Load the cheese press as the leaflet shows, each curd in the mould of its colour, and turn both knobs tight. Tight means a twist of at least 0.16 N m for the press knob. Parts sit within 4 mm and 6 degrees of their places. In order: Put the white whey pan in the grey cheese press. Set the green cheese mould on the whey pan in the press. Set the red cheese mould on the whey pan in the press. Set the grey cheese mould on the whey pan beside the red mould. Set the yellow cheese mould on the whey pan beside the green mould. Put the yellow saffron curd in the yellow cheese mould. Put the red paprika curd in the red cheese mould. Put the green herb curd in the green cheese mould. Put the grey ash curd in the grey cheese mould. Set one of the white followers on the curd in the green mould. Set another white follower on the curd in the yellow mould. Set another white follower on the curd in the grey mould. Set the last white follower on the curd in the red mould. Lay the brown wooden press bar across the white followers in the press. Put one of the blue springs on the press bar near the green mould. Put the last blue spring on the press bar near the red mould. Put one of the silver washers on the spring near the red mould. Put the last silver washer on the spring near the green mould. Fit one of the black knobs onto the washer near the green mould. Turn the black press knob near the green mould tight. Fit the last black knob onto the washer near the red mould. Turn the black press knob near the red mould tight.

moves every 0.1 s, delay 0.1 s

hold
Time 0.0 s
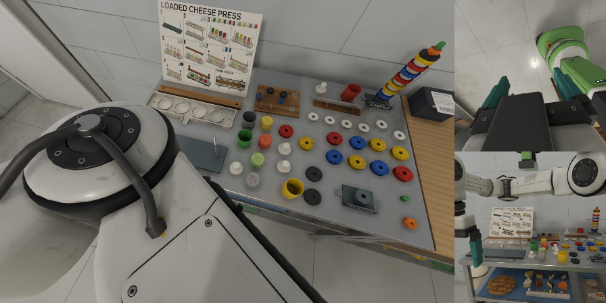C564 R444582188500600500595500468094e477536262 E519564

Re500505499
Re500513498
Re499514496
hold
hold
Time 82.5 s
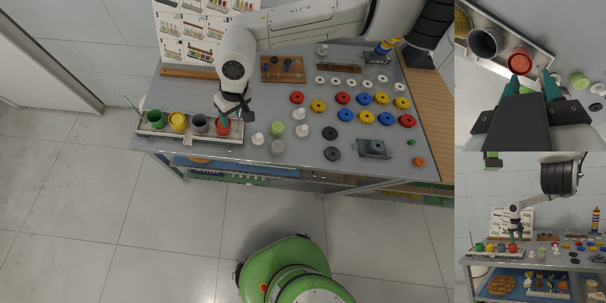C569 R503623327498600501583501556050e582538320 E476569

R496479498
R497461498
R502451500
R510447501500503500500
R520450501500505500500
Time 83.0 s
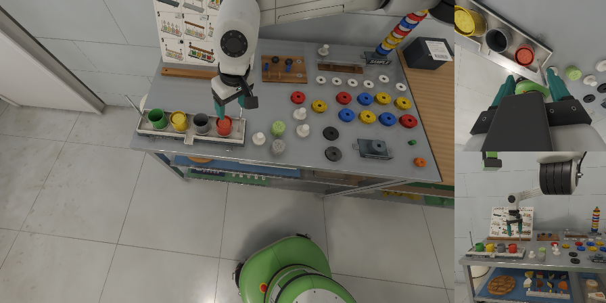C569 R504607327498600501583501556067e584530320 E476569

R535462502499508499500
R545476503499509499500
R543489503499508500500
R532496501500505500500
R522500501500504500500
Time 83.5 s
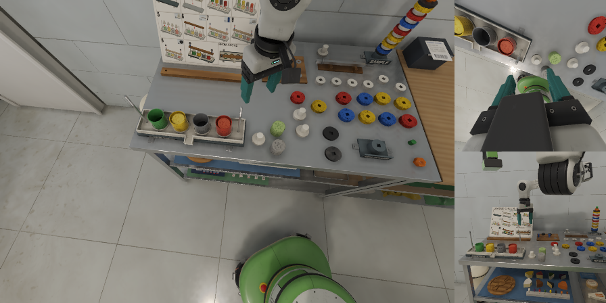C569 R522592328498600500590502544067e601518313 E476569

R519502501500504499500
R528509502500506499500
R537517502500508500500
R538529501499509500500e528519480
R531540501499510500500
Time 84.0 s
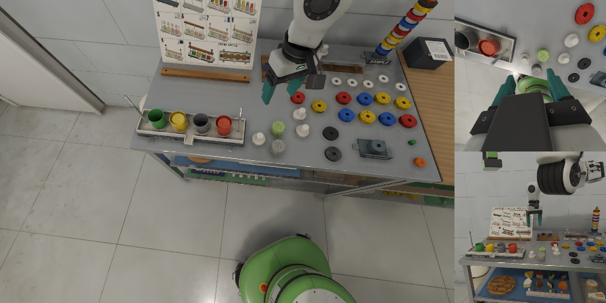C569 R537597328499600500594501534067e613519305 E476569

R522546501500510499500
R515548501500509499500
R509548500500509500500
R506546500500508500500
R503537500500505500500
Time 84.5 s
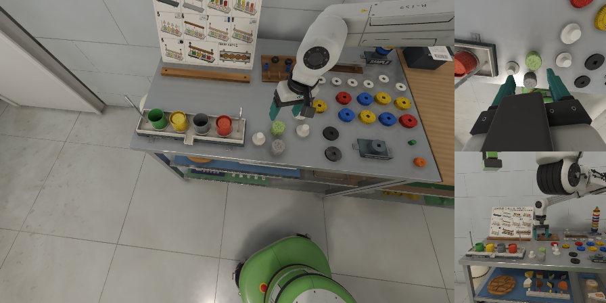C569 R546622329499600500598501518067e619533300 E476569

R501527500500502500500
R500514500
Re500506499
R500499500
hold
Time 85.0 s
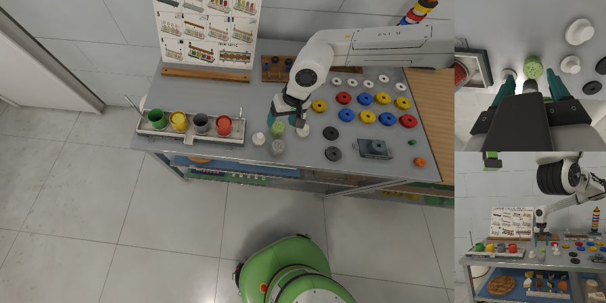C569 R546632329499600499599501515067e617541300 E476569

hold
hold
R503506501500501499500
R505513502
R504517502
R502516500500500500478
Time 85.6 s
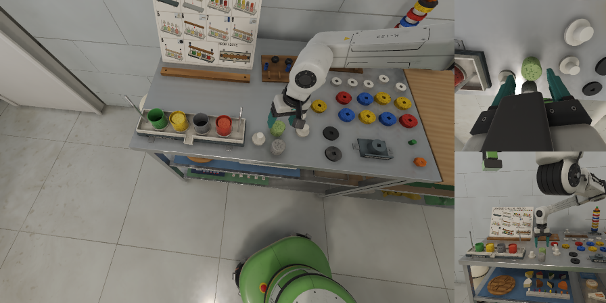C569 R548634329500600499599500514067e617542300 E476569

R501512500
R500506500
hold
hold
hold
